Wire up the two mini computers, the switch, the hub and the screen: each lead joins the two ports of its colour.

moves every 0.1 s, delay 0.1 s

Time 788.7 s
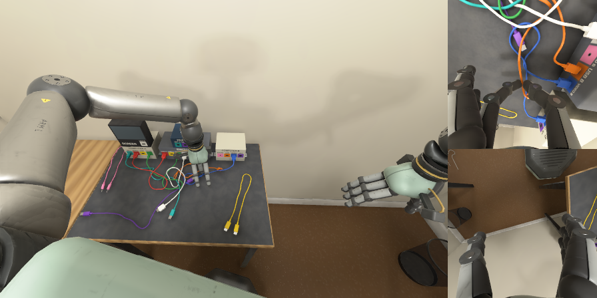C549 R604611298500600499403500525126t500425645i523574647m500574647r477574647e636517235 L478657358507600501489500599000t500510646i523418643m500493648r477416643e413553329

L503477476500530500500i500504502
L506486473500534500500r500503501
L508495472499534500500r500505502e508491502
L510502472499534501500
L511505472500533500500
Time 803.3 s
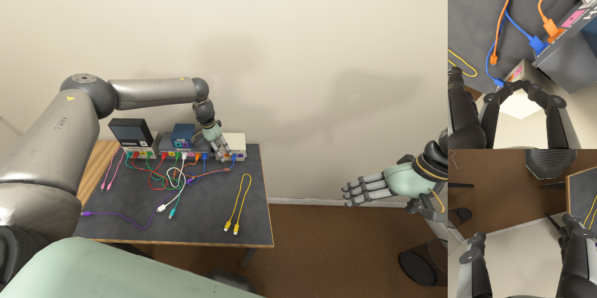C549 R604611298500600499403500525126t500425645i523574647m500574647r477574647e636517235 L492649383515598510443500582000t500508645i523403634m500495646r477406636e425554333

L492518454497519506500t500508500i500495496m500491500
L492528457497521507500i500497497
L493535470498516505500r500496496
L496529486499508502500i500497497r500496496
L498515494499503501500i500496497m500499500
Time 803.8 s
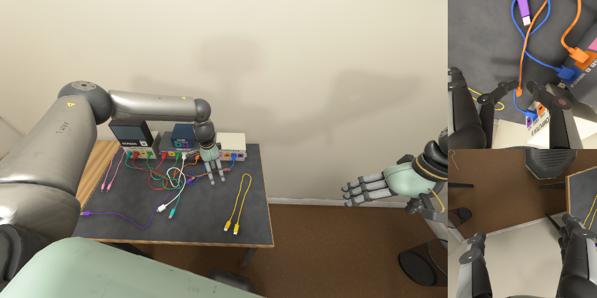C549 R604611298500600499403500525126t500425645i523574647m500574647r477574647e636517235 L488663363507600503470500595012t500516645i523400632m500486646r477401632e422558332

L499502498r500497498
Li500498498
Lr500496496
hold
L499500500r500498498
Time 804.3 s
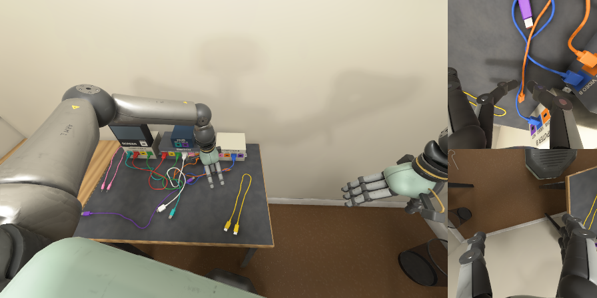C549 R604610298500600499403500525126t500425645i523574647m500574647r477574647e636517235 L488665362507600502471500596014t500516645i523397629m500485646r477399630e423560332

L499507500
L498514500
L498515500e506505501
L499512499e506504501
L499506499
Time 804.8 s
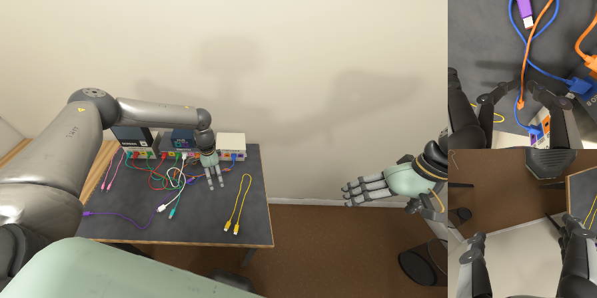C549 R604611298500600499403500525126t500425645i523574647m500574647r477574647e636517235 L488670363507600502471500596014t500516645i523398629m500485646r477397629e424562332

L499502499
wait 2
Lt500499500m500501500
Lt500495500m500504500
hold
Lt500495500m500505500
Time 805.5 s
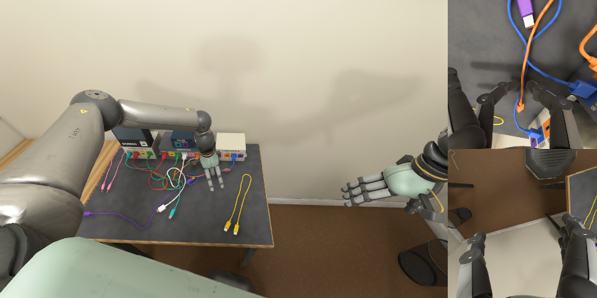C549 R604611298500600499403500525126t500425645i523574647m500574647r477574647e636517235 L488672363507600502471500596012t500515645i523398629m500486646r477397629e424563332

Lt500495500m500505500
Lt500495500m500505500
Lt500495500m500505500
L499499499t500494500m500506500
Lt500493499
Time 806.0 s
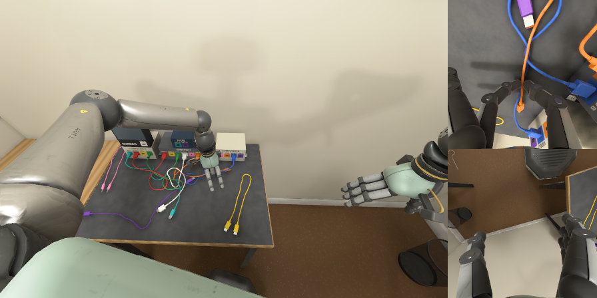C549 R604611298500600499403500525126t500425645i523574647m500574647r477574647e636517235 L488672363507600502471500596002t500510646i523398629m500491647r477397629e424563332

Lt500495498m500505498
Lt500491496i500503502m500512495r500503503
Lt500488494i500506505m500517492r500506505
Lt500487494i500506505m500518492r500506505
Li500506505r500506505
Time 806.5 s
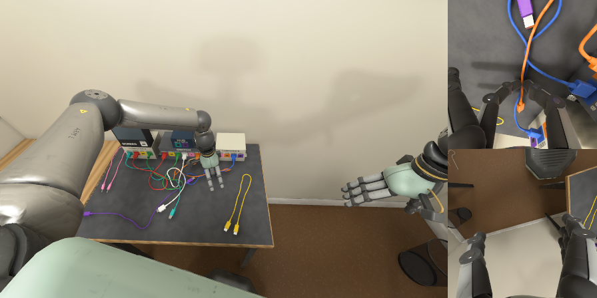C549 R604611298500600499403500525126t500425645i523574647m500574647r477574647e636517235 L488672363507600502471500596000t500510646i523400631m500492648r477399631e424563332

Li500506505r500506505
Li500507505r500507505
Li500507504r500507505
Li500507504r500507504
L499499499i500507504r500507504
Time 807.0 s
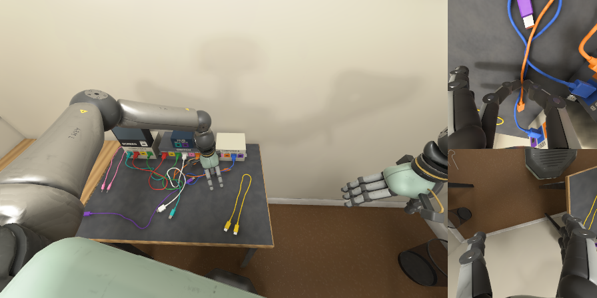C549 R604611298500600499403500525126t500425645i523574647m500574647r477574647e636517235 L487672363507600502471500596000t500509646i523410639m500492648r477409638e424563332

L497497499i500507504
L494494498i500507504r500506503
L493489498
L493485499i500504502r500505502
L495481498500502500500r500504502
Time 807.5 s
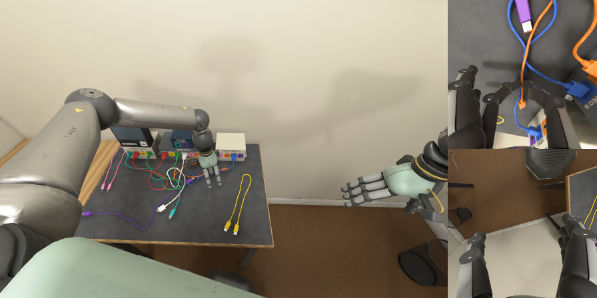C549 R604611298500600499403500525126t500425645i523574647m500574647r477574647e636517235 L486669362507600502471500596000t500509646i523420644m500492648r477418643e422561332

L497479497500504500500
L498485497r500502501
Li500501500
hold
hold
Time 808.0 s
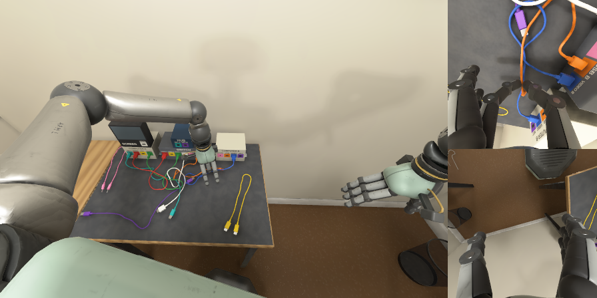C549 R604611298500600499403500525126t500425645i523574647m500574647r477574647e636517235 L484662362507600502475500597000t500509646i523422645m500492648r477422645e419557331

hold
hold
L496489496
L493481491500502500500
L493484482500511500500
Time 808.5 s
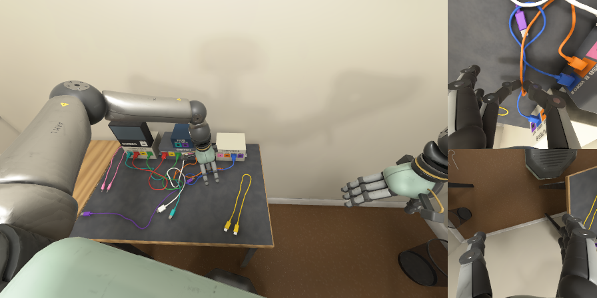C549 R604611298500600499403500525126t500425645i523574647m500574647r477574647e636517235 L484660361507600502475500597000t500509646i523423645m500492648r477422645e418556331

L494492473500522500500
L495498472500528500500
L497502476500529500500e496494499
L497505476499529500500
L497508476499529500500
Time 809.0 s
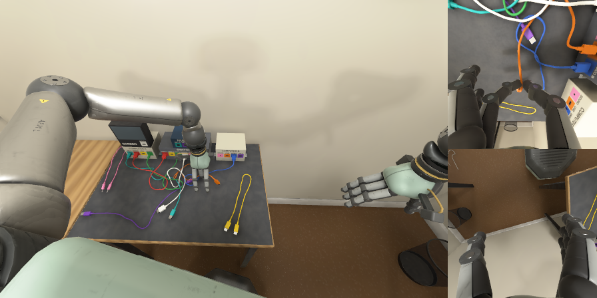C549 R604611298500600499403500525126t500425645i523574647m500574647r477574647e636517235 L481657350507600500514499599000t500509646i523423645m500492648r477422645e412553329

L496515478500527500500
L496520482500522500500
L496525488500513500500
L498523497
L498514500
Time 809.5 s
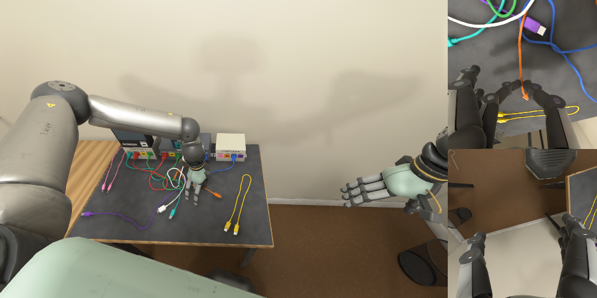C549 R604612298500600499403500525126t500425645i523574647m500574647r477574647e636518235 L479666339506600496555500584000t500509646i523423645m500492648r477422645e412557329

L499505500
L499500499
hold
hold
hold
